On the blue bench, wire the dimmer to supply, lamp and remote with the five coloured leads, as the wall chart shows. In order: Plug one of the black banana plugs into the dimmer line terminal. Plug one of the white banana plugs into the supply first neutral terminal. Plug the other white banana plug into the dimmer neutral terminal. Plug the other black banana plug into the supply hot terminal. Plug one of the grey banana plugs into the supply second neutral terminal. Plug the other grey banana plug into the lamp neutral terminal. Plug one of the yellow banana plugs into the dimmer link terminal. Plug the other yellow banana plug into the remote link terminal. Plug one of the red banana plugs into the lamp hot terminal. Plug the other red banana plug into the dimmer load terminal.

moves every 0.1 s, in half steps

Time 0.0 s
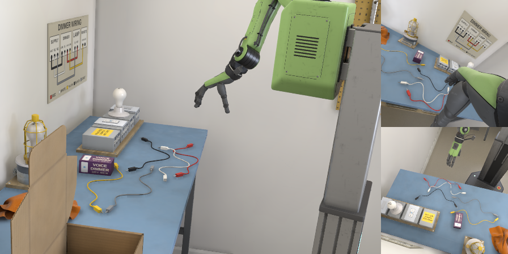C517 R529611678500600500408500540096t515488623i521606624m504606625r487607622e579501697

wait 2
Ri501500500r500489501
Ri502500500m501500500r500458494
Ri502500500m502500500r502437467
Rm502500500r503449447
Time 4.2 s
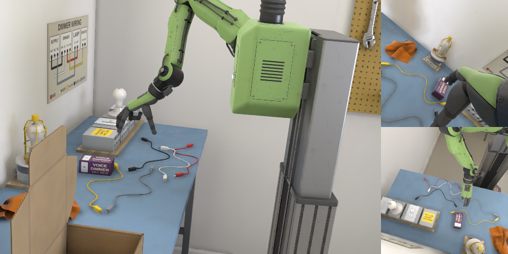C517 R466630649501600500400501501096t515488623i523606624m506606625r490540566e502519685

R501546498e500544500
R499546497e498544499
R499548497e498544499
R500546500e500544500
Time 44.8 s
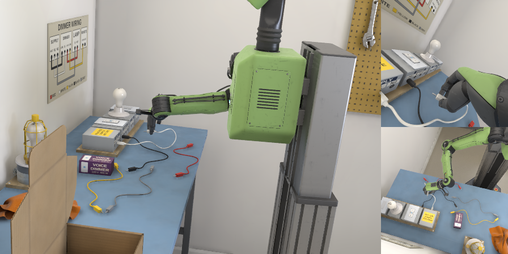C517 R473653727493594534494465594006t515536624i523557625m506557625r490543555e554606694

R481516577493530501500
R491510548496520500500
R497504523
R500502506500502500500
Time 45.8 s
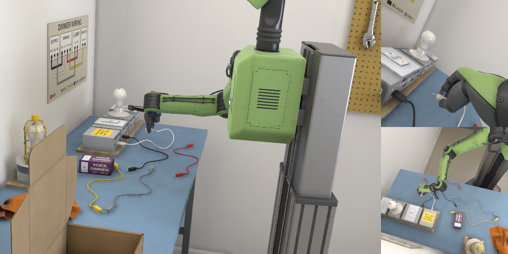C517 R471655736497595532506469595006t514536624i523557625m506557625r490543555e546610690

R482504501495502502500
R465506505491504505500
R453510508486504507500
R447524508484504506500
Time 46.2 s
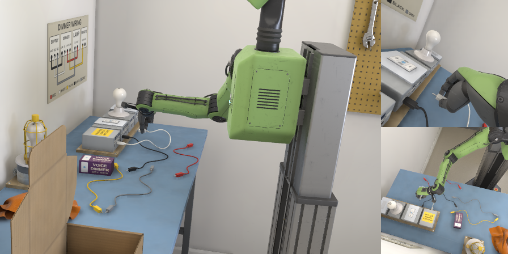C517 R462657737494597524510477597006t514536624i523557625m506557625r490543555e538614687

R451532508483502504500
R463528506486500503500
R472518504490500502500
R480508502495500502500
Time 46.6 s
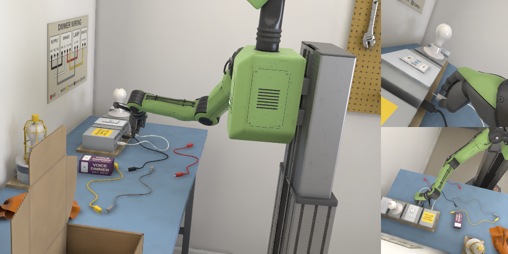C517 R454662738492599514511486598006t514536624i523557625m506557625r490543555e527616682

R482502501496500500500
R484500502496500500500
R486500503496500500500
R488498502
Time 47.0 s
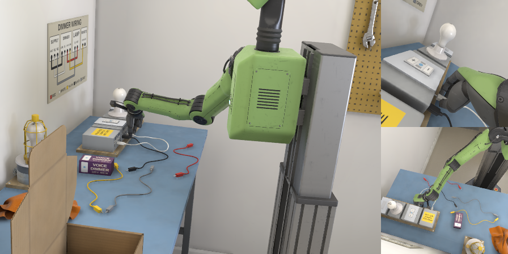C517 R452663739492599511511490599006t514536624i523557625m506557625r490543555e523615681

R491498501
hold
hold
hold
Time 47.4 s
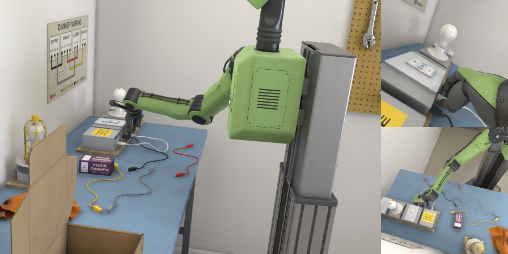C517 R451662739492599511511490599006t514536624i523557625m506557625r490543555e522615681

R498500499500500500500
hold
hold
R496500498
R494500498
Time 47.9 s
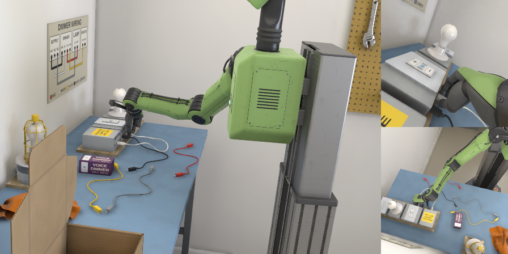C517 R450662739492599511511490599006t514536624i523557625m506557625r490543555e521615681

R490500498497500501500
R487500499
R486500498496500500500
R483500499
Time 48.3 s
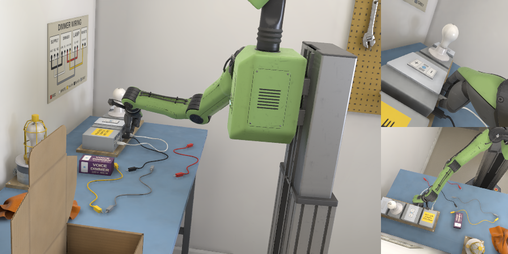C517 R449662739491599508511493599006t514536624i523557625m506557625r490543555e519614680

R483500499497498501500
R482500497497498501500
R479500498497498501500
R479500498497498501500
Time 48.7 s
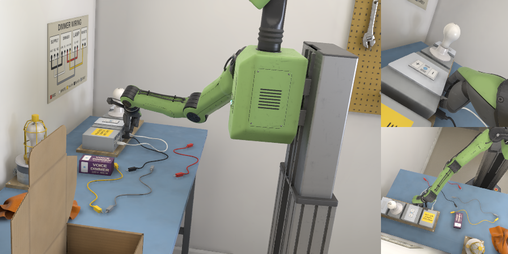C517 R448662739492599506511495599006t512536624i523557625m506557625r490543555e516613679

R480500496t505526489
hold
hold
R489500495503496503500
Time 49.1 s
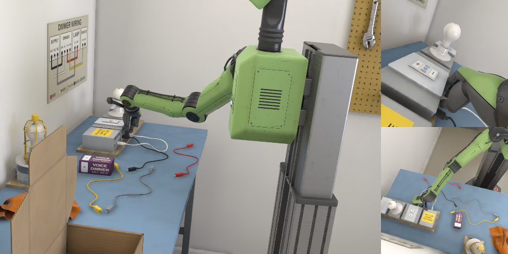C517 R448662739492599506512495599006t512536624i523557625m506557625r490543555e516613679

R496500494506496502500
R500500494504498500500
R502498494
R503498497502500501500
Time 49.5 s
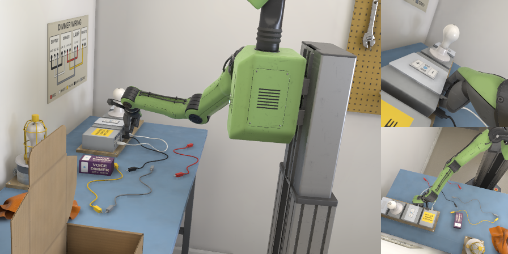C517 R448662739491599509511492599006t514537624i523558625m506558625r490543555e519614680

hold
hold
R501498498500500500500 B500500500
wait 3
Rt502521492i498488496m500489495
R502498496t501509497i499495498m500495498
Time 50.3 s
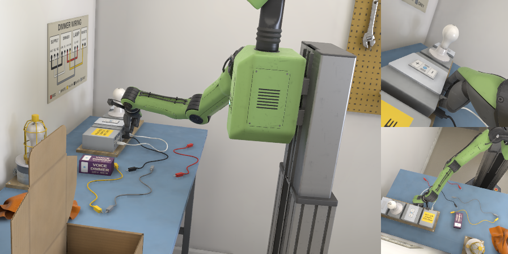C517 R449662739491599509511492599006t514537624i523558625m506558625r490543555e519614680

Rt500499500i500501500m500501500
R501496498501500498500t500498500i500502500m499502500
R503496499t500497500i500502500m499503500
R503494499t500497500i500502500
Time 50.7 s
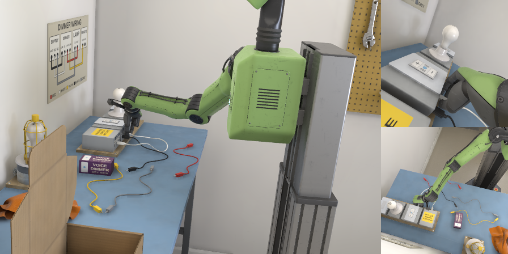C517 R449662739492599509511492599012t515534624i524561626m506561626r490543555e519614680

R504490500
R509484499503502499500t500496500i500503500m500503500r500500501
R527470498506506496500t500496500m501503500r500499505
R547458492512506492500
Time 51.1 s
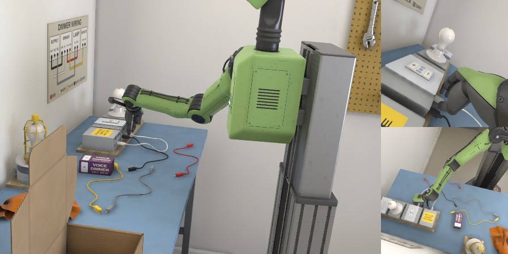C517 R452658738493599512513489598019t514530624i524564626m506564626r490543557e522614682

R570462473519502491500r500499505
R584474451524496490500i500501500m500501500r500499505
R580492423521480496500r500499505
R570508401515466500500r500499504
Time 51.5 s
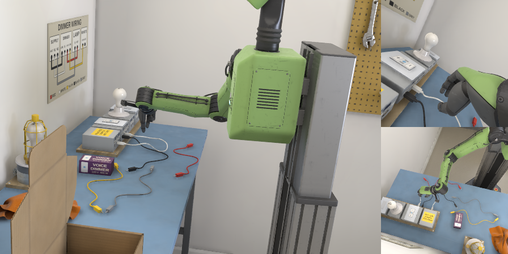C517 R468652729497596528507472596021t514529624i524565626m506565626r490541564e542613688

R562520389508458501500
R558522388499454502500
R554522392492456503500
R550522397487460501500
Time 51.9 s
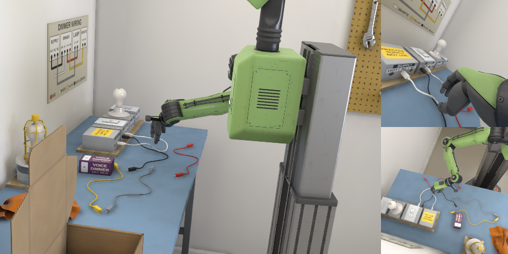C517 R480655705486595527477470593022t514529624i524566626m506565626r490540566e561601695

R542520411483468499500
R535518428483476499500
R523514451487484499500
R515510469492490499500
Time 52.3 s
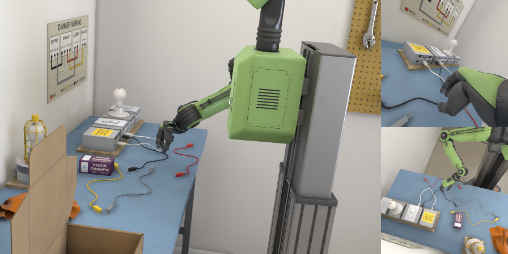C517 R487658691482597515460479589022t514529624i524566626m506565626r490540566e565591699

hold
R502504494
hold
hold
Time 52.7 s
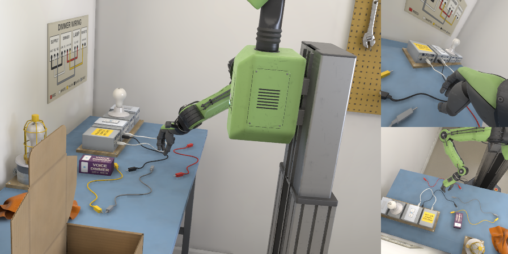C517 R488659688482598512457482589022t514529624i524566626m506565626r490540566e565591699

R500500500500500500500 B500500501
B500500511
B500500529
R497500497 B500500546
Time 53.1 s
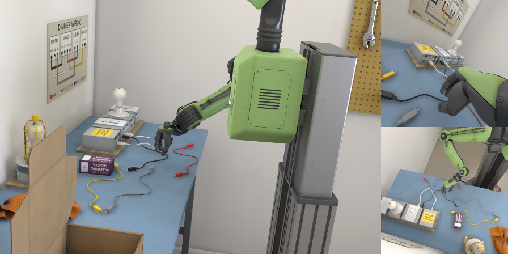C517 R485659685482598511454482587022t514529624i524566626m506565626r490540566e561591699

B500500554
B500500553
B500500542
B500500524
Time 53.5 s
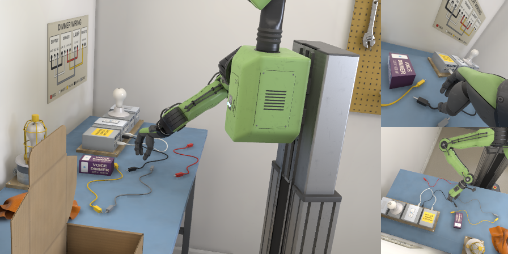C517 R469659670481598508442482579022t514529624i524566626m506565626r490540566e543592696

hold
R503500503
hold
hold
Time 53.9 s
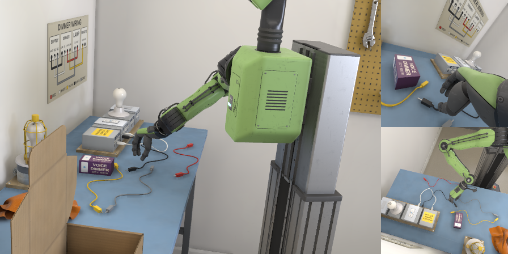C517 R468659670480598508440482578022t514529624i524566626m506565626r490540566e541591696

hold
R495500496
R492500494500498500500
R493500495
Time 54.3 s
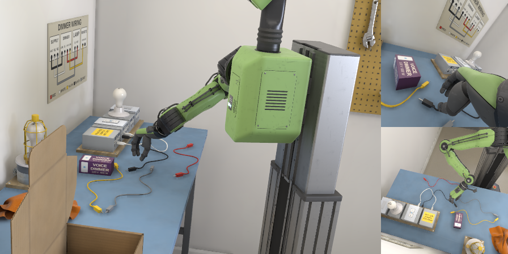C517 R467659669480598508440482578022t514529624i524566626m506565626r490540566e542593695

hold
hold
hold
hold
R495506496498500499500
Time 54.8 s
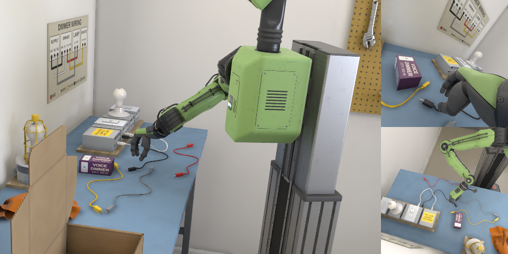C517 R467659669481598508440482578022t514529624i524566626m506565626r490540566e542594695

R490512494497502497500
R483526489496502494500
R478538484494500493500
R482538486494498493500
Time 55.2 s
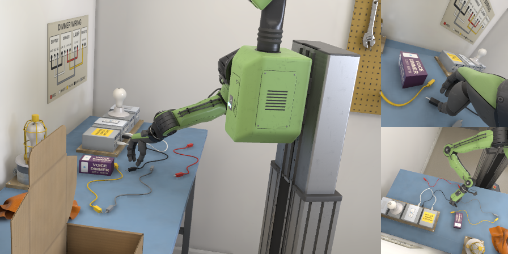C517 R464665666484599505440487579022t514529624i524566626m506565626r490540566e546608688

R490530494495498496500
R496518498
R500510500498500499500
hold
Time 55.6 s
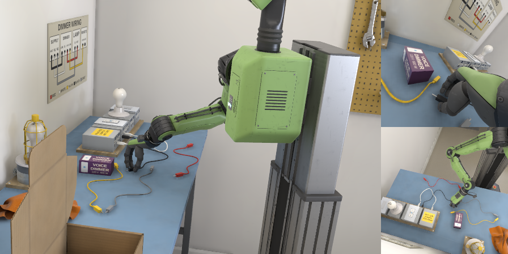C517 R462669665486599502439490579021t514529624i524566626m506565626r490540566e547613684

Rt501499501
hold
Rt501502501i500494500m500494500
Rt501503501
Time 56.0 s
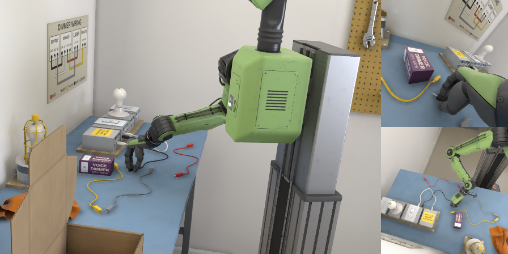C517 R463669665486599502439490578016t514532624i524563626m506563626r490540566e547614684

Rt501503500i500494499m500494499
Rt501504500i500493499m500494499
Rt501505500m500494500
Rt501500500m500500501
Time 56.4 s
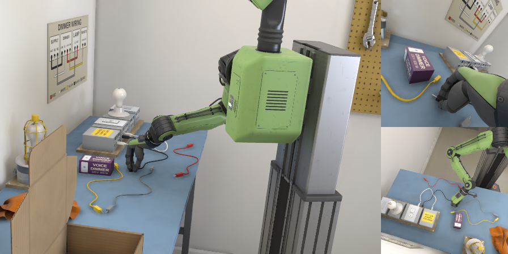C517 R463669665486599502439490578009t514533625i524557626m506557626r490540566e548614684

Rt502509497i499497499m500497498r500500499
Rt503519493i498493497m499492495r500500497
Rt504527489i497489495m499487493
R498502506m499488494r500500497
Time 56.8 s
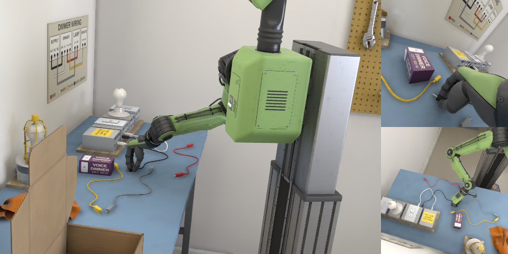C517 R463670665486599502439490578007t514535624i523557625m506557625r490541564e548614683

Ri498488495m499488494r500500497
hold
Rr500500497
hold
Rr500501497
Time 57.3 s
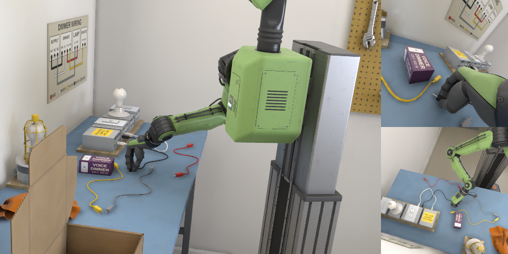C517 R462670665486599502439490579006t514535624i524556625m505557625r490541559e547614683

R498494504
R499482502504500502500
R500458504507504503500t503525490r500501498
R503434514513512505500
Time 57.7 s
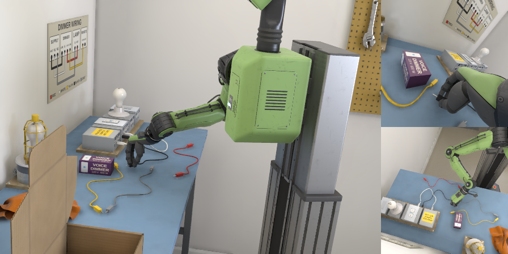C517 R463663666485599506441486580006t514535624i524556625m505557625r490542557e546611685

R504426536517528507500
R505434565521546507500
R507454586522558505500
R507478596519562506500
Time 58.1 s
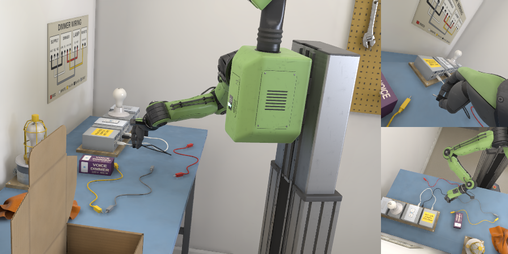C517 R464651681486596526472471592006t514535624i524556625m505557625r490542556e539606689

R508498594515560506500
R509512586511554505500
R506516568507542503500
R506512544505528504500
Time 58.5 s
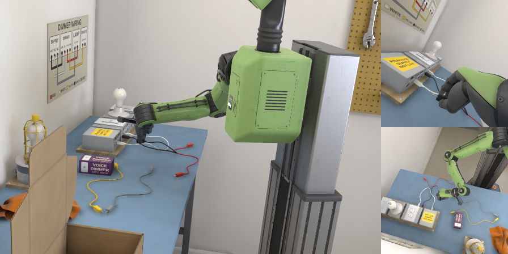C517 R466654698494593536507465593006t514535624i524556625m505557625r490542556e535609687

R503506523503516503500
R503502508
hold
hold
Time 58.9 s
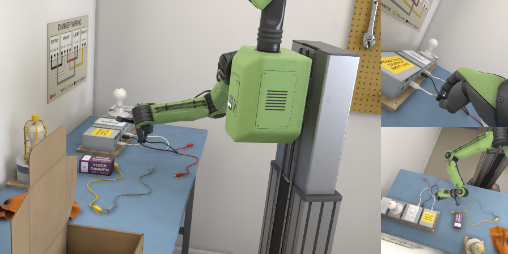C517 R466654700495593537512464593006t514535624i524556625m505557625r490542556e534610686

R500500500
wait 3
R491502501498500499500
R480504502496502500500
R464506504493504501500
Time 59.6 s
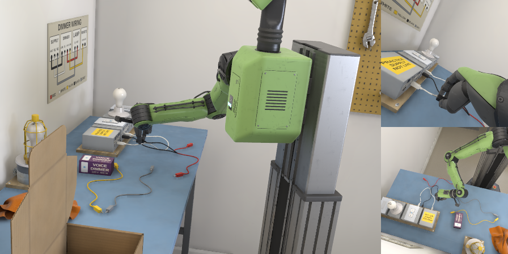C517 R464655700495593535512466593006t514535624i524556625m505557625r490542556e533611685

R451510508490504502500t502524490i497487495m500487494r500501500
R447522508488502503500
R451532508486502503500
R463530506488502503500
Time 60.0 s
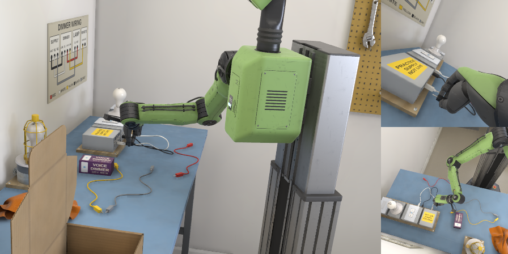C517 R453660702494596526515475596006t513535624i523556625m506557625r490543556e525616679

R474518504492500503500
R480508502
R482502501497498501500
R482500501497500501500
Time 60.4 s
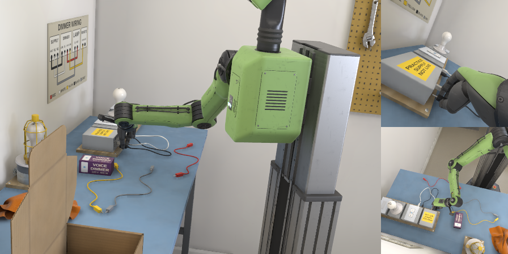C517 R448662703493597522515479597006t513535624i523556625m506557625r490543556e522618677

R484500502497500501500
R488498502
R494498500
R496500500500500500500
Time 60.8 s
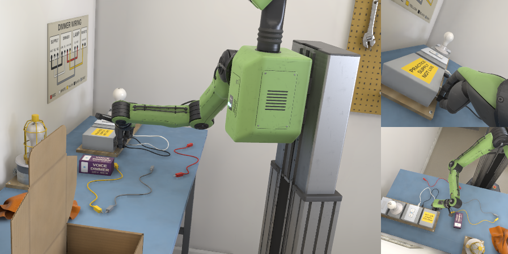C517 R446662703493598521516481597006t513535624i522556625m506557625r490543556e520618676

hold
hold
R494500500500500500500
R492500499
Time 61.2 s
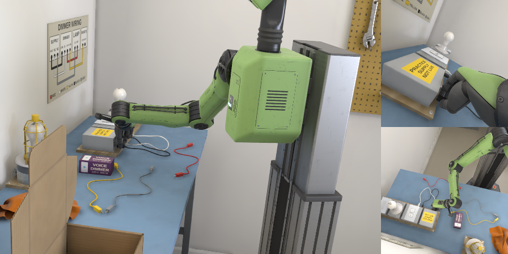C517 R446662703493598520516481597006t513535624i522556625m506557625r490543556e519619676

R489500500497500501500
R489500500
R487498499
R483498499497498501500
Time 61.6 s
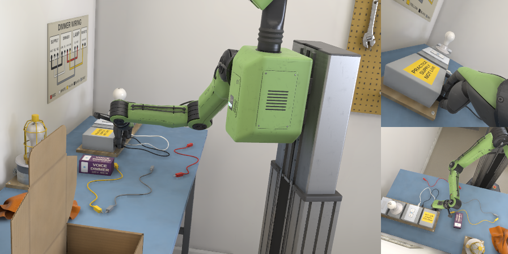C517 R445662703493598519516482597006t512536624i522556625m506557625r490543556e518619675

R481500499
R481500499497500501500
R484500497
R481500499t506524491m500486493
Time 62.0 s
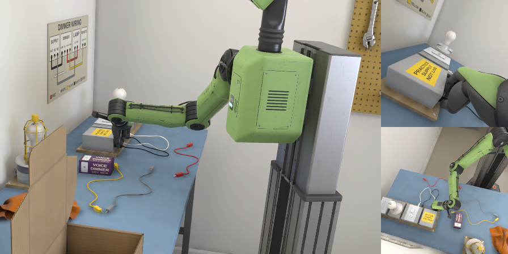C517 R443662703494598517517484597006t511536623i522556625m506557625r490543556e516619674

R481500499499498502500
Rt507525490i499488495m499488494
hold
hold
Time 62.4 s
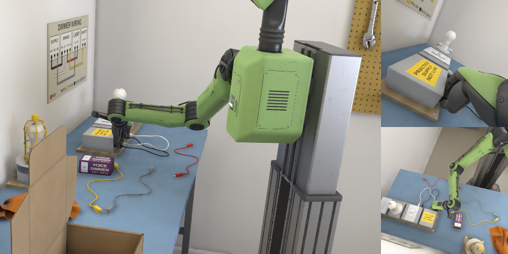C517 R443662703494598517517484597006t511536624i522556625m506557625r490543556e516619674

R493500497501496503500
R499498497504496502500
R503498497
R508498497502500501500
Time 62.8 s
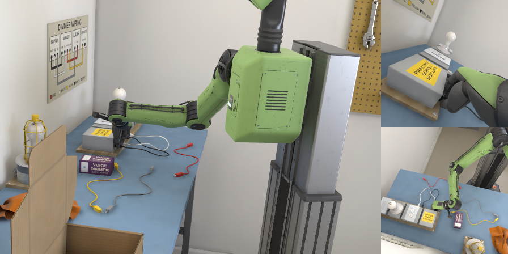C517 R443662703493598519516483597006t512536624i522557625m506558626r490543556e517619675

R507498499502500501500
R505498498
hold
R504498500t503524490m500487493
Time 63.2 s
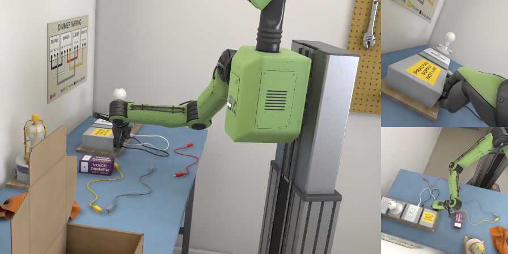C517 R444662703492598519516482597006t513536624i523557625m506558626r490543556e518619675

R504498500501500498500t502519493i499490496m500490495
Rt501507498i500497499m500497499
R505496498t500499500i500501500m499501500
Rt500498500i499502500m499502500
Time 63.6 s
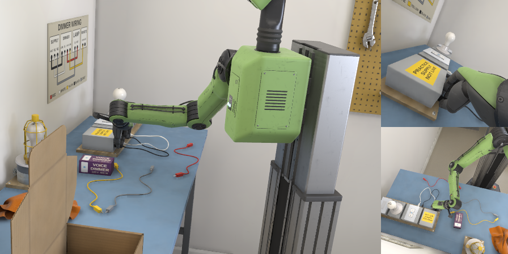C517 R444662703493598519516482597009t514535624i524558626m507559626r490543556e518619675

Rt499497500i499503500m499503500
R503496499i499503500m499503500
R500496500
R502490501503500499500t501499500i501501500m500501500r500498504
